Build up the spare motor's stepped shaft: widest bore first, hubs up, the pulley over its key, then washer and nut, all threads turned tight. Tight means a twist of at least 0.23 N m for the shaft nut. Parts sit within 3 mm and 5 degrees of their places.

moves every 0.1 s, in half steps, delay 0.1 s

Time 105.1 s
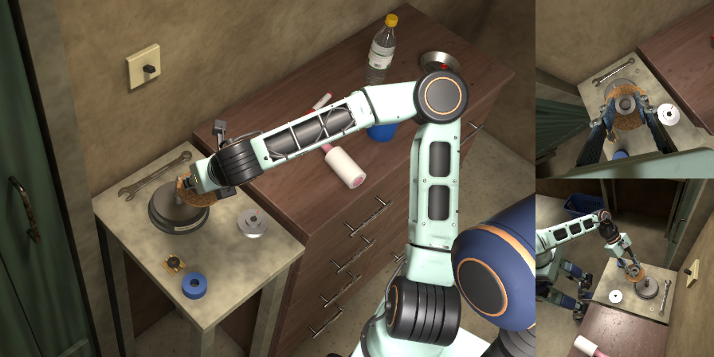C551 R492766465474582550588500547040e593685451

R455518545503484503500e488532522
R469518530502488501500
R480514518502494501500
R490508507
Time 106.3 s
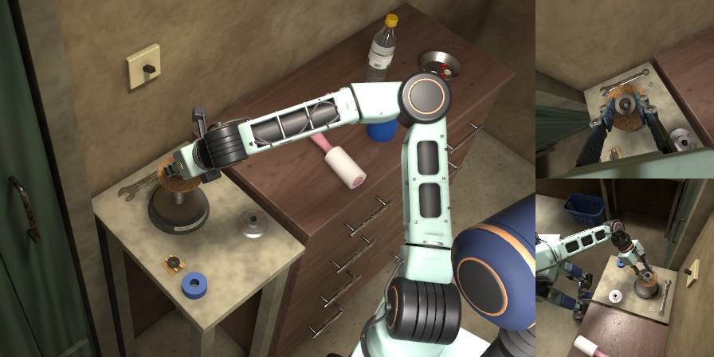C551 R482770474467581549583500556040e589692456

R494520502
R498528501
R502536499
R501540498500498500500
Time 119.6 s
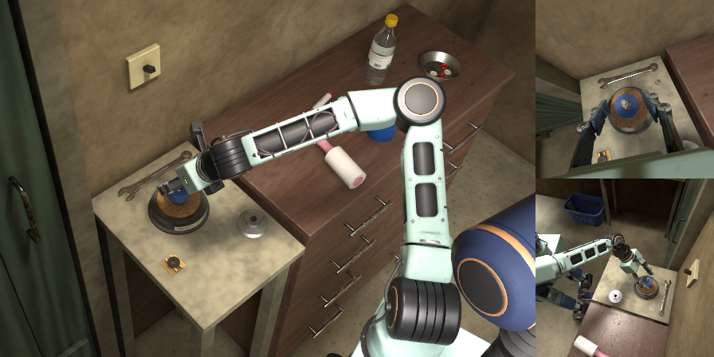C551 R481781475462582542573499568072e590699460

R529426493486482475500
R553458489484480475490
R563510488484480475500
R567558488484480475500
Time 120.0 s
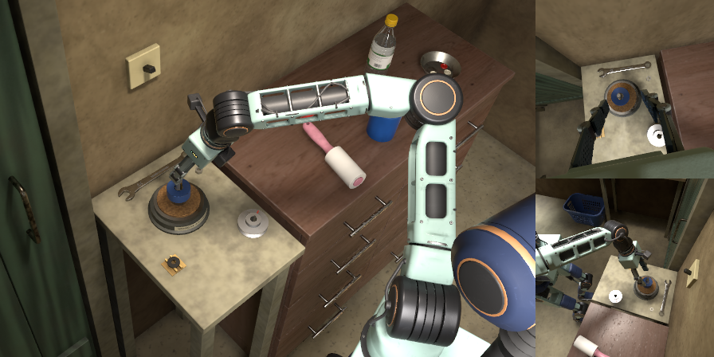C551 R489768473473592529563494577068e595693457

R571582487484480473500
R575576486482480476500
R581566484481480478500e532542518
R585556483481480478500
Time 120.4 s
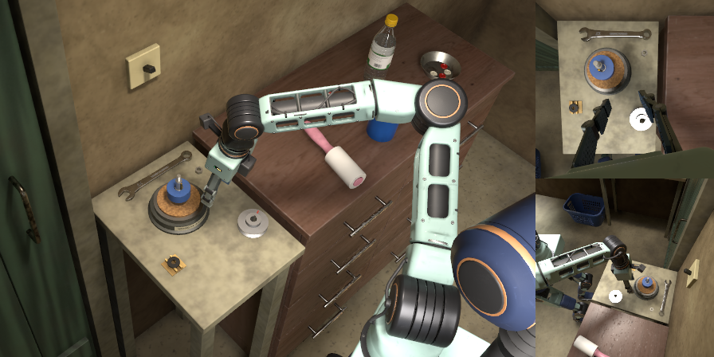C551 R505784470487598514549494587062e600699460

R580540487484482482500
R569526488485484486500
R552514491489490491500
R534508494494494493500
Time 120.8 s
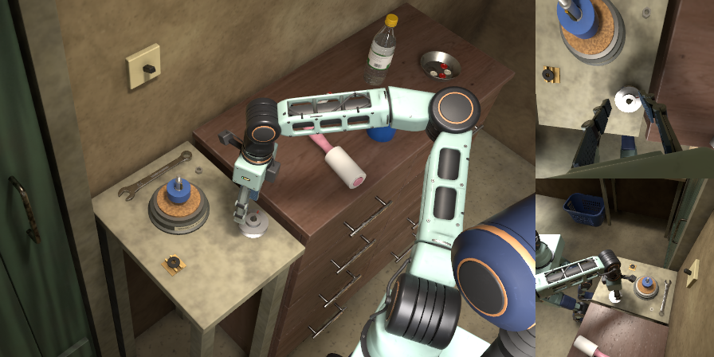C551 R521792467498600502537499593062e609706462

R515504495
hold
hold
hold
hold
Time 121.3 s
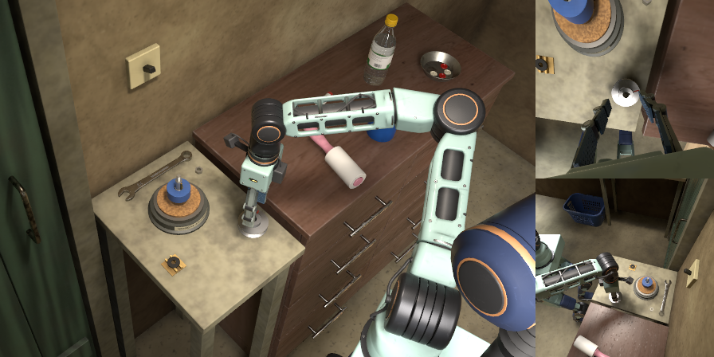C551 R524793467500600500535500594062e611706461

R501514502500500500491
R501528504
R501534504
R501532502
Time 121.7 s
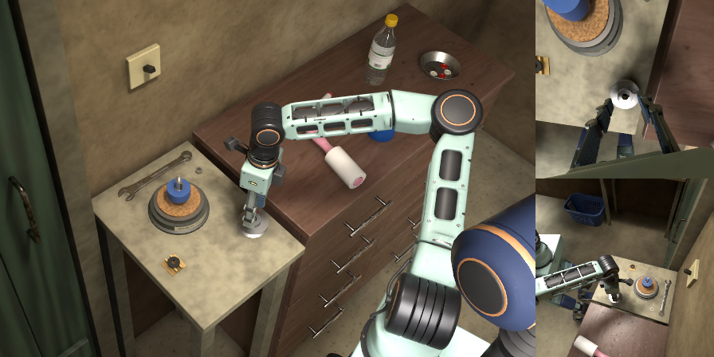C551 R525797467500600500535500594053e611708462

R502526499
R501520498
R500510500
hold
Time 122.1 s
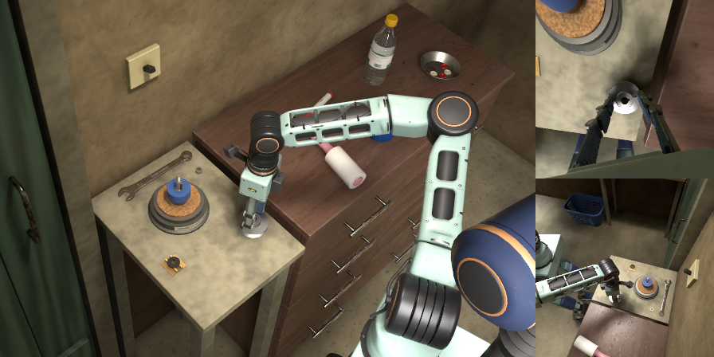C551 R525802467500600500535500594053e610710463

hold
R500500500499500498469
hold
R500500500500500500500
hold
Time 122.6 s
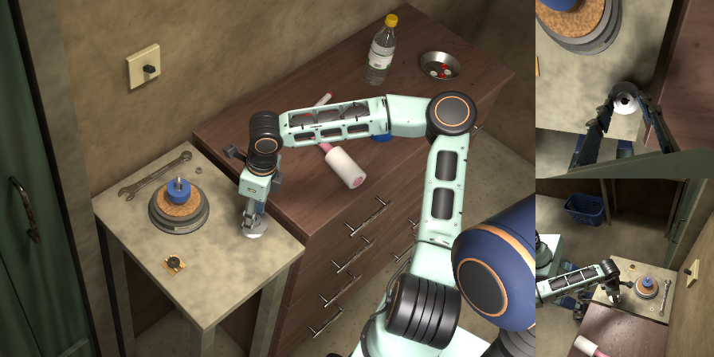C551 R525802467501600500535500594047e610710463

hold
hold
hold
hold
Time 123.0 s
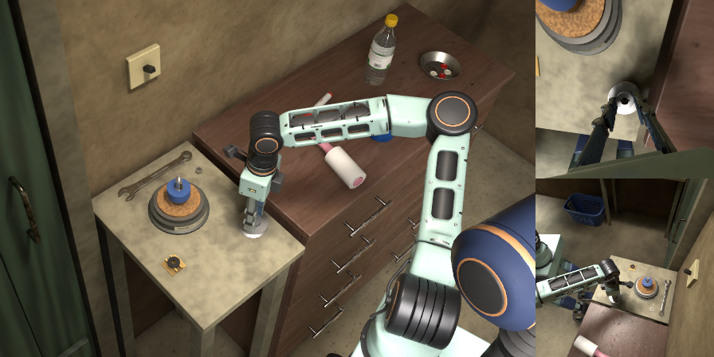C551 R525802467500600500535500594035e610710463

R487478498500502500500
R472458498500510500500
R463452496502534499500e470476496
R463458496500558500500
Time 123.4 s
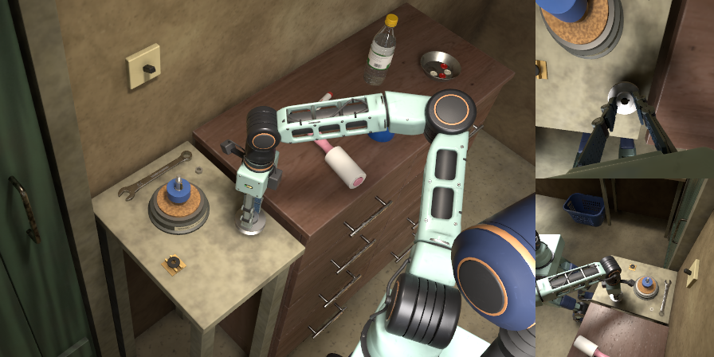C551 R522797467500600500538500592035e608708463

R463462496500568500500
R462464497500572500500
R459464495500572500500
R459464495500570500500
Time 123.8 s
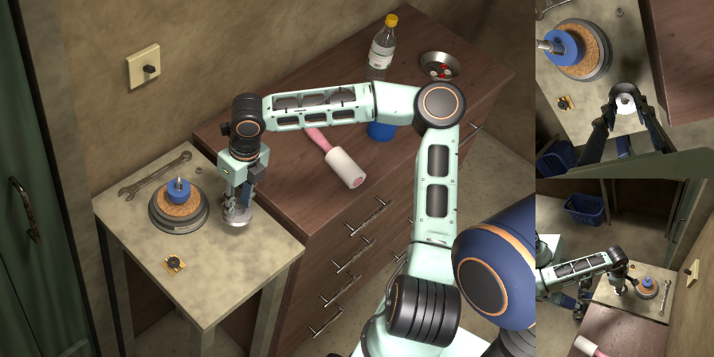C551 R514789466500600500577500564035e600702461

R459466495502570499500
R459466495502570499500
R461468495500570500500
R461466495500570500500
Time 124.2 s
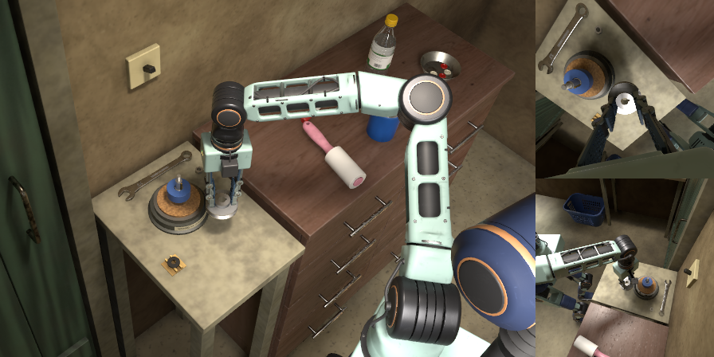C551 R504781465500600500599500515035e591694458

R459466495500570500500
R457466496500570500500
R460468497500572500500
R462468497500568500500
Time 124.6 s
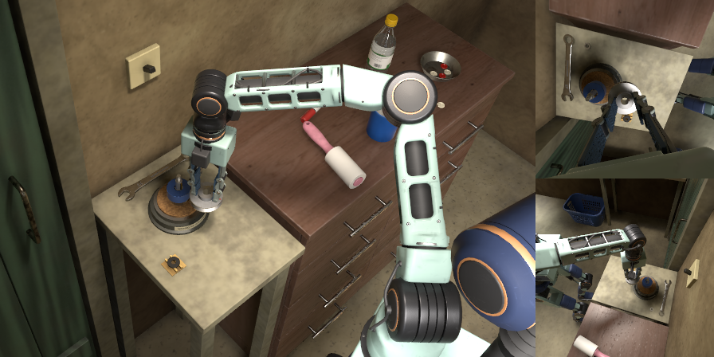C551 R496774464500600500593500462035e582689453

R467472495502552499500
R474480497502534499500
R485488498500516500500
hold
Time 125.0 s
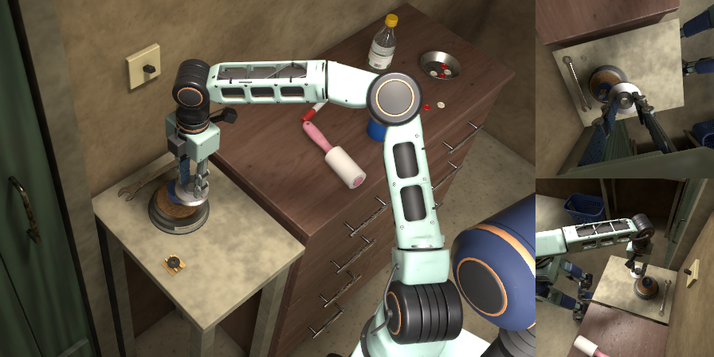C551 R488768463500600500570500429035e574686449

hold
hold
hold
hold
R500498500500502500500
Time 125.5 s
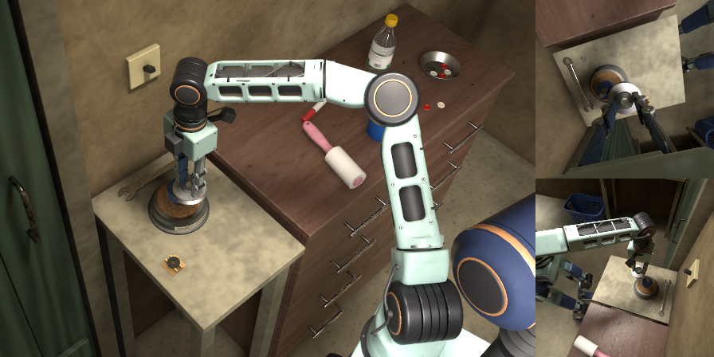C551 R488768463500600500569500428035e574686449

hold
hold
hold
R492500517
R482498532
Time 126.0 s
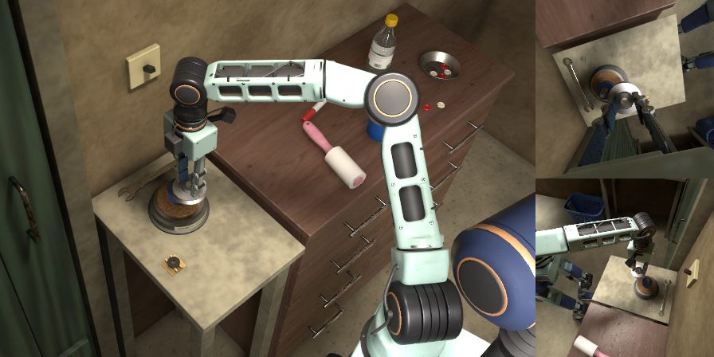C551 R488768463500600500569500427035e574686449

R476498545
R474500545
R478510538
R485520527
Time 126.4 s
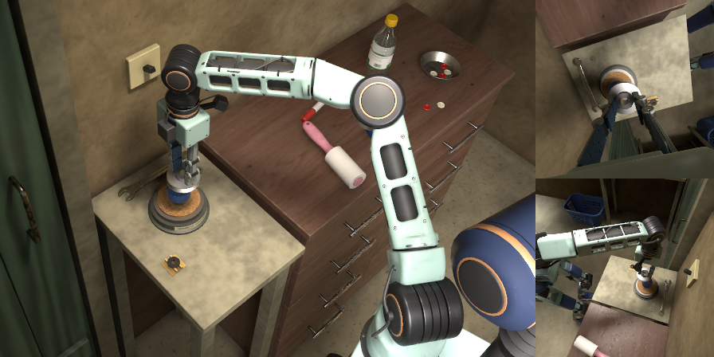C551 R483767472500600499569499427035e568691451

R491522513
R497520503
R500512500
hold
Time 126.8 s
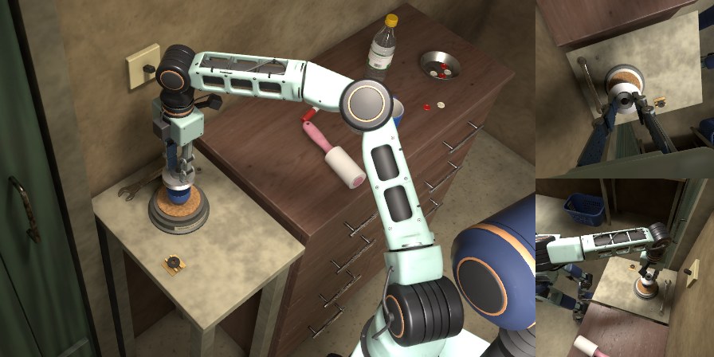C551 R481772475500600500569500427035e565695453

hold
hold
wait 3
R502502499
R501504498
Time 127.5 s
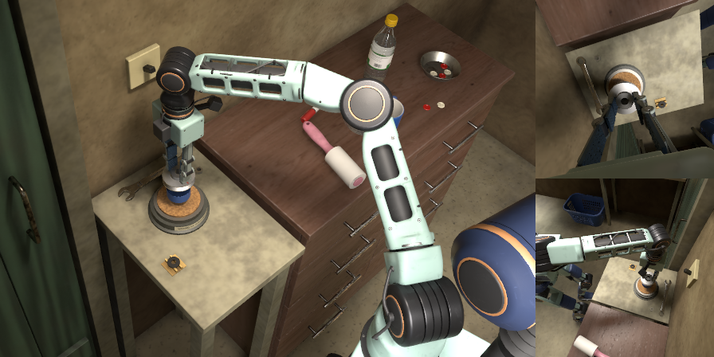C551 R481773475500600500569500427035e565695453

R501508498
R500510500
R500510500
R500508500
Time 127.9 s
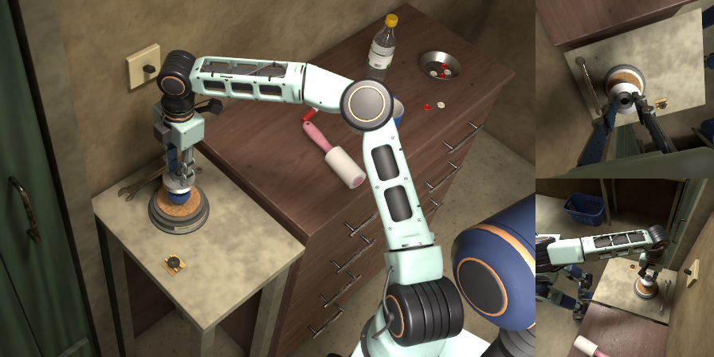C551 R481775475500600500569500427035e566695453

R500508500500498500500
R500510500
R500510500
R502508499
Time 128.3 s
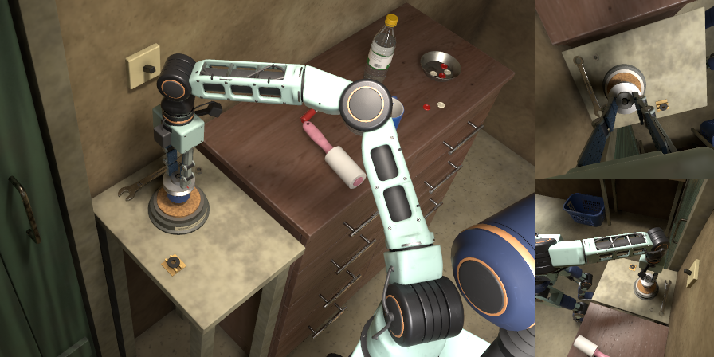C551 R481777475500600500569500428035e566696454

R502508499
R500508500
R500510500
R500510500
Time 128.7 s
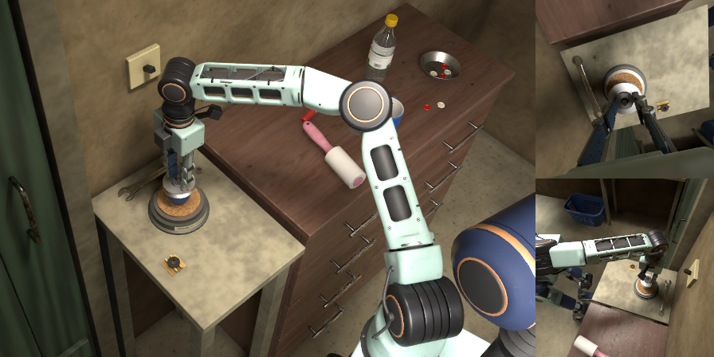C551 R481779475500600500569500428035e566697454

R502506499
hold
R500504500
R500502500499500498500
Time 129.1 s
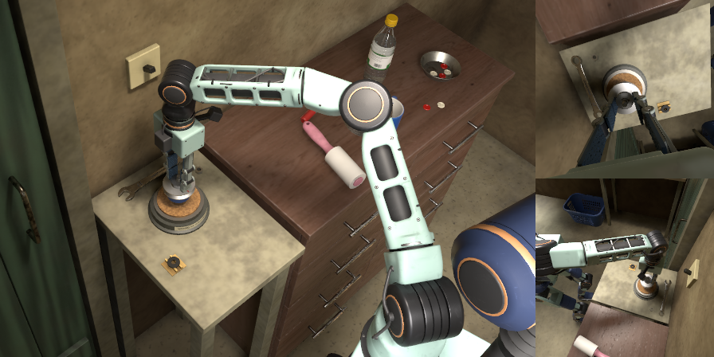C551 R481780475499600500569501428035e566697455

hold
R500504500499500498519
R500502500
hold
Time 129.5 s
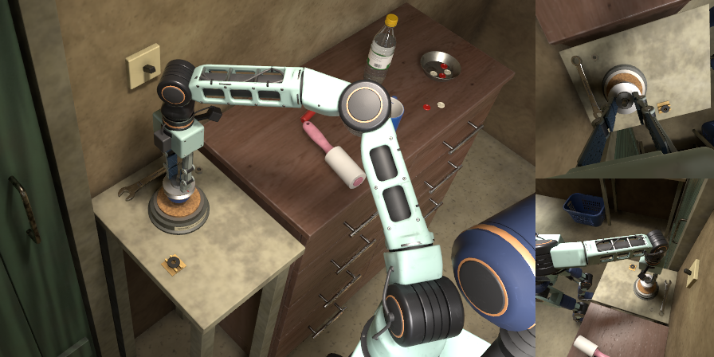C551 R481780475500600500569500428037e565698454

hold
hold
hold
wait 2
R501474498501498502500
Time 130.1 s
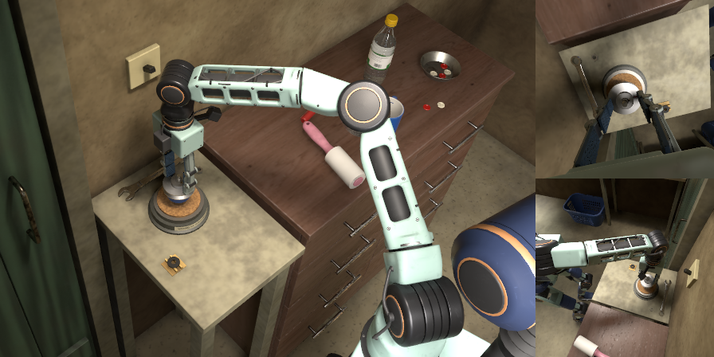C551 R481780475500600500569500428054e565698454

R500450494501492504500
R503448480507468508500
R502468464510444514500
R503494455513434517500
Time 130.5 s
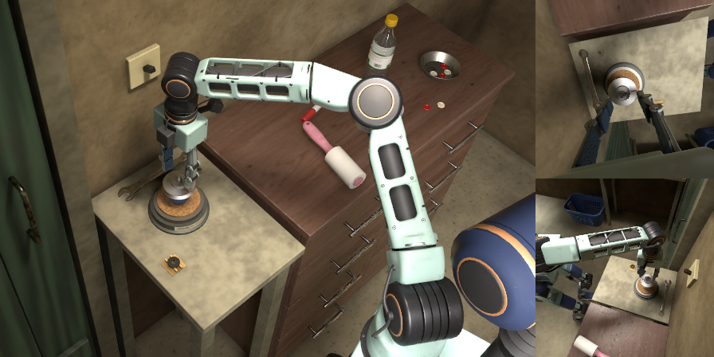C551 R481771472495600503580506441054e569693453

R504518451518432518500
R503532453519434515500
R503536455520434513500
R503540455524434512500
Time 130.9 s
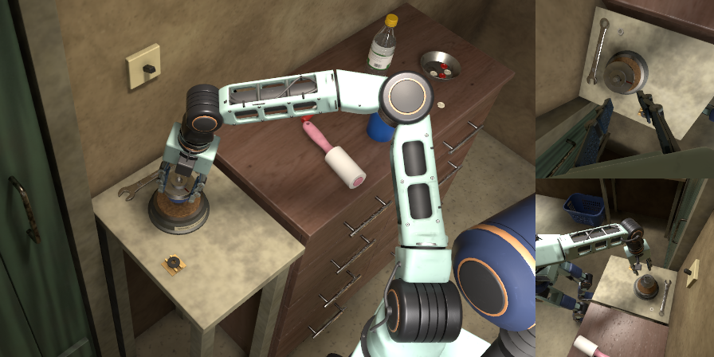C551 R482776462480597511597521489054e581690453

R503540455526436511500
R502538456528438510500
R503538455532436509500
R505536455535438506500
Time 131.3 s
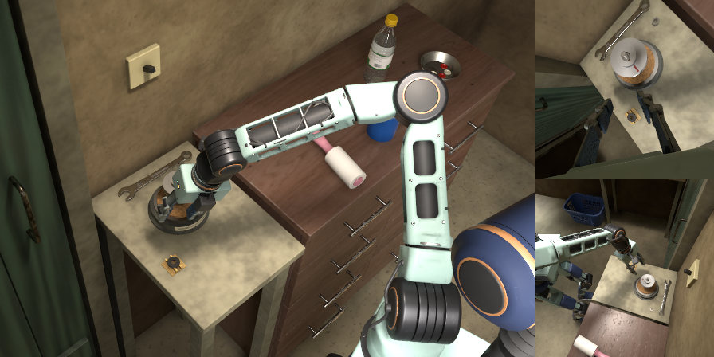C551 R482785452466592519588525541054e587689454

R505532453535440506500
R502528449537442506500
R504526451538446503500
R503516460528462502500
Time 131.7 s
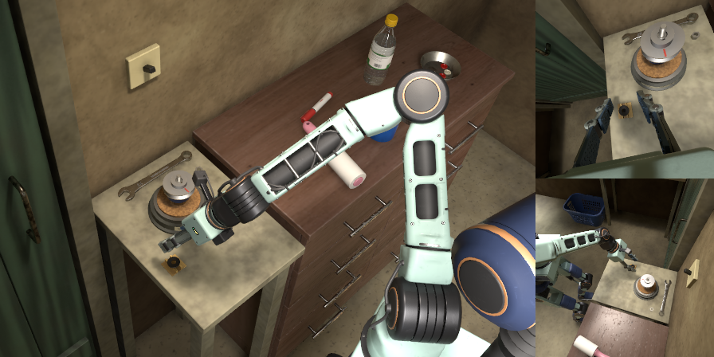C551 R483792441452584525559510580054e587687452

R502510470517478501500
R502504485508490500500
hold
R500500500
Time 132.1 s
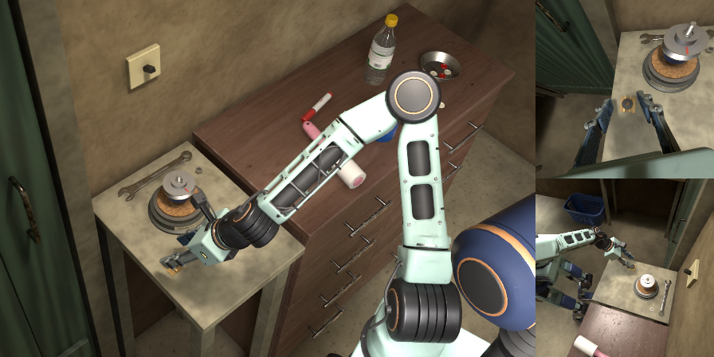C551 R484794436448581527546499589054e584687452

hold
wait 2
R493514504500500500490
R489528505
R488536503
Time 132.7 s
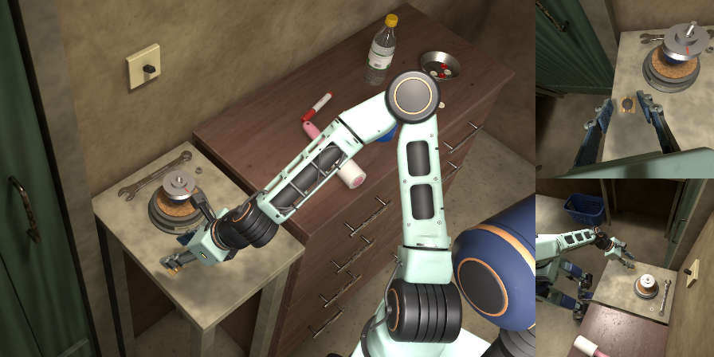C551 R484795436448581527546500589053e583688452

R494536502
R500530500
R502522499
R500510500
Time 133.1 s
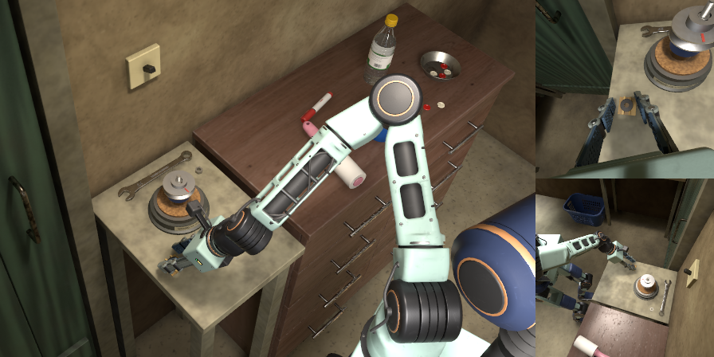C551 R482802437448581527546500589044e579695456

R500504500
hold
R500500500498500501469
hold
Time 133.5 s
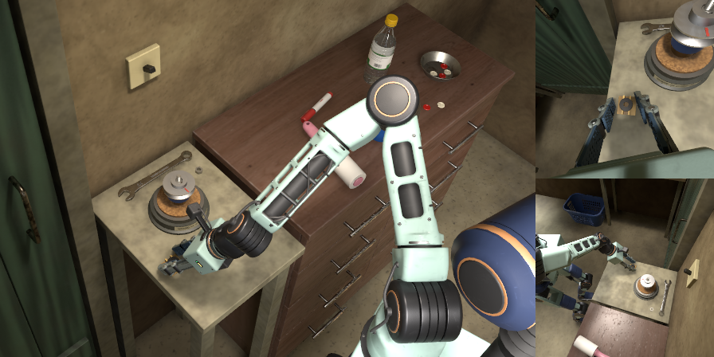C551 R482803437448581527546500589044e578696457

R500500500500500500500
hold
hold
hold
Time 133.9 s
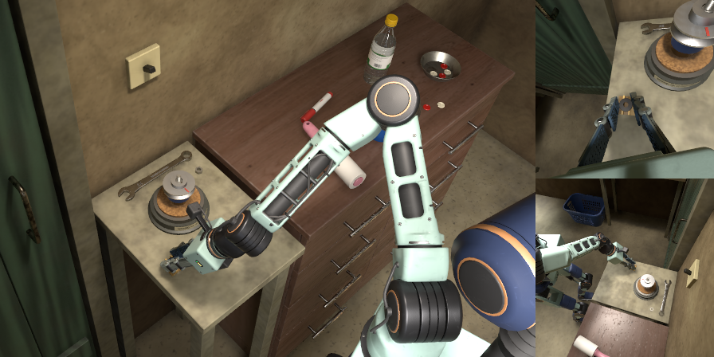C551 R482803437448581527546500589026e579696457

hold
hold
R501474510
R500444523500502500500
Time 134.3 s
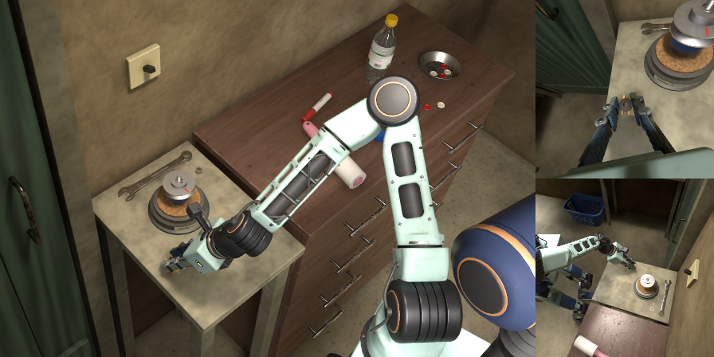C551 R482803437448581527546500589026e579696457

R500424535500508500500
R498416549499514498500
R499418561499518498500
R498424571500518500500e535464469
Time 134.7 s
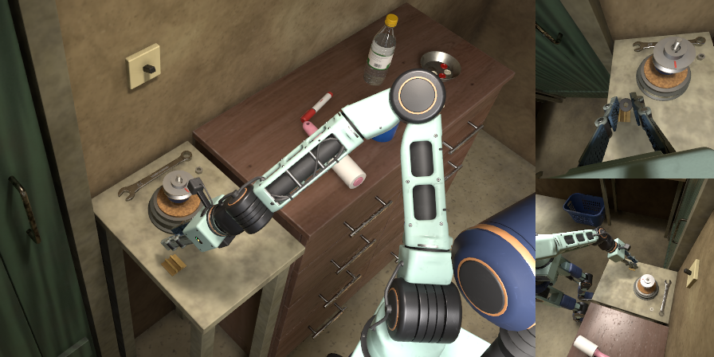C551 R482789444450581530551500586026e586683449

R500436584500518500500
R499448590500516500500
R498468584502514501500
R500486577502514501500
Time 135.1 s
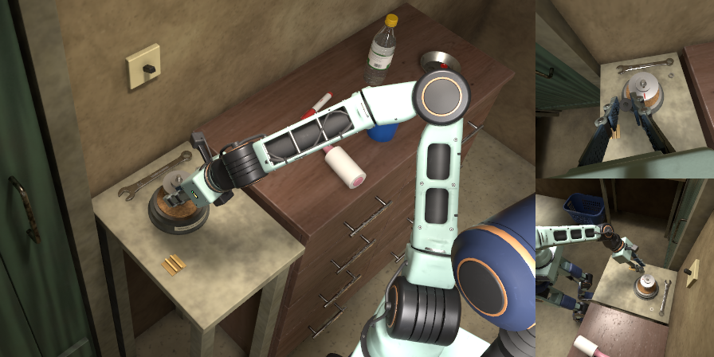C551 R482774461454582535562500579026e592677444

R500498556502510501500
R501504537
R499504517500502500500
hold
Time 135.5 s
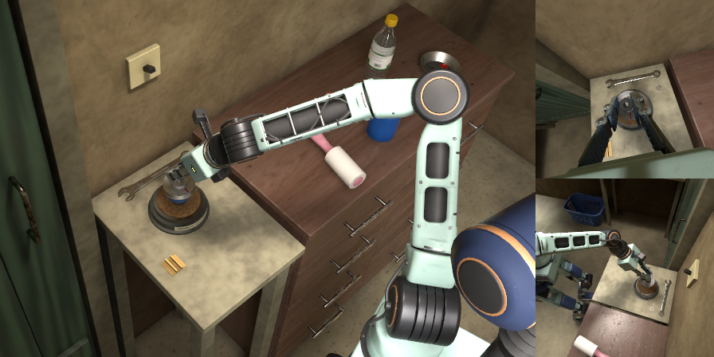C551 R482773474456581539567500574026e592680446

hold
hold
hold
hold
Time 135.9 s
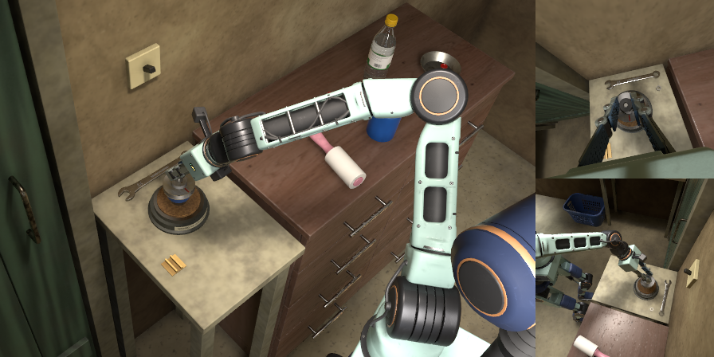C551 R482773475457581539567500574026e592680447

hold
R500502500
R500506500
R498510501
R498510501
R500510500
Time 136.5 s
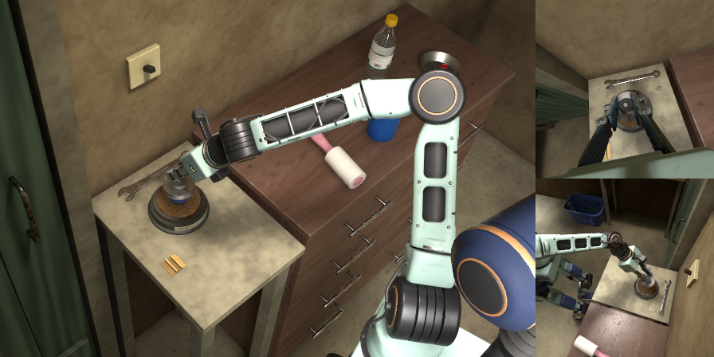C551 R481774475457581539567500574026e592681447

R500512500
R500512500
R500510500
R502508499
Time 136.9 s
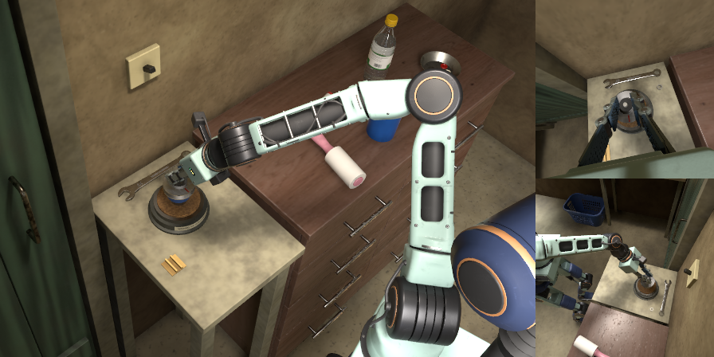C551 R481777475457581539567500574026e591681448

hold
R500504500500500500500
hold
hold
R500502500500500500519
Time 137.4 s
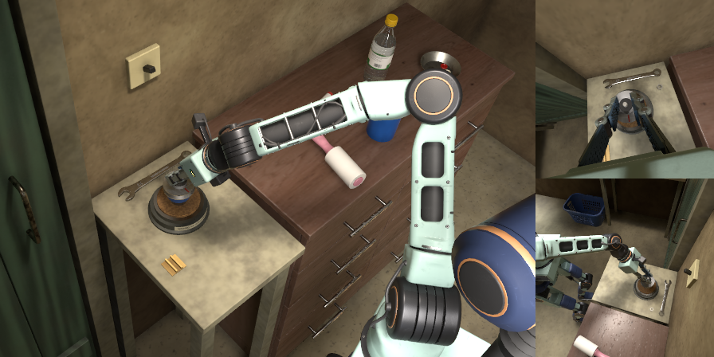C551 R481777475456581540567500574026e591682448

hold
hold
hold
R500498500
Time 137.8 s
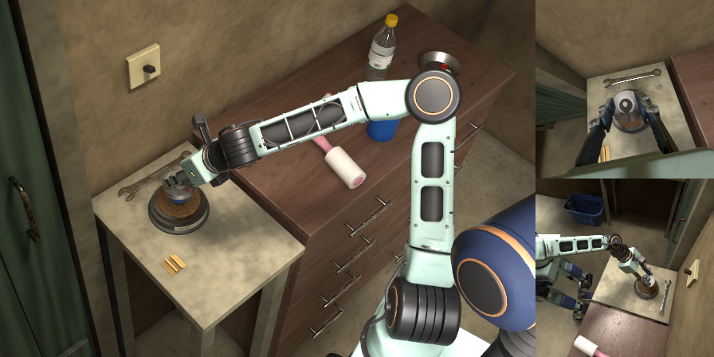C551 R481777475456581540567500574045e591682448

hold
hold
hold
R501474502498502501500
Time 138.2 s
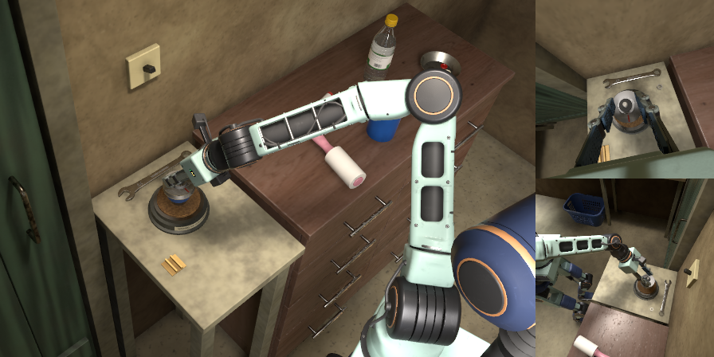C551 R481777475456581540567500574045e591682448

R502450506496504499500
R506456521484516496500
R511480538474528495500
R514510546467534495500
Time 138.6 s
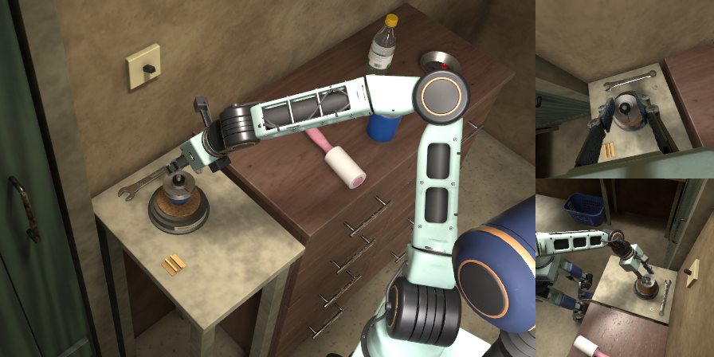C551 R482769478461585536574505568045e593680447

R516532545469534493493
R512544542471536492500
R511548538472536491500
R513548538474536489500
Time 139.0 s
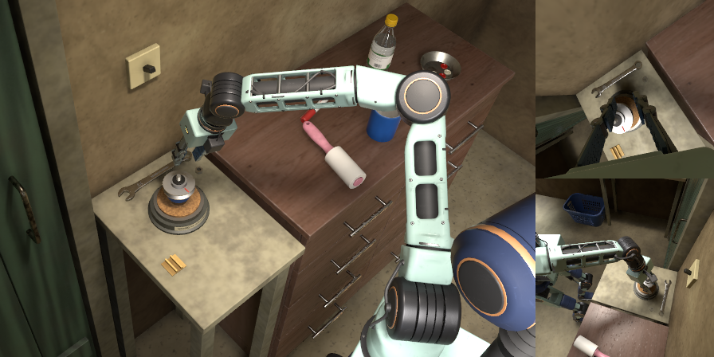C551 R485776488473593524589514543038e589689454

R514548540476538488500
R512550540477540486500
R514550540479538485500
R511548538481538485500
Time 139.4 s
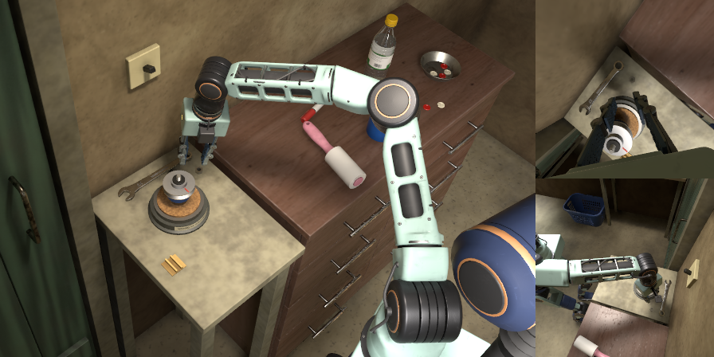C551 R488786496488599511598511514038e580700459

R513546536483536484500
R508538529488528487500
R506526521495516491500
R503512512499508496500
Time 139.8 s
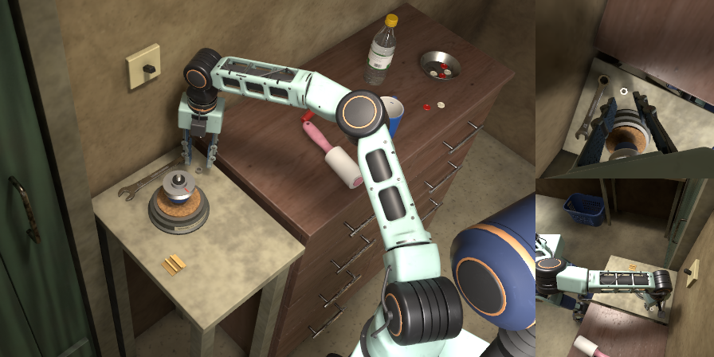C551 R490795504499600500599501489038e568711462

hold
hold
hold
R500500500
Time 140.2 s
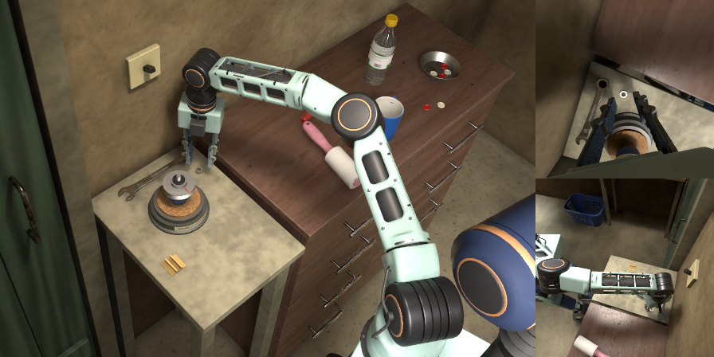C551 R491796504500600500599500487038e567713462

hold
hold
R499514502500500500496
R497528503
R497534503500498500500
